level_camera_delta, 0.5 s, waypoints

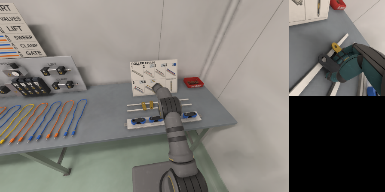R 190 653 612, 0 100 0, 97 0 23, 37, tips 13 14 105, 18 64 105, 3 64 106. Base. Head -8 43. Camera 670, 0 68 73, 100 0 0

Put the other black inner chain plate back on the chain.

R500501500500500500490t500505500i500496500m500494500 B500501500
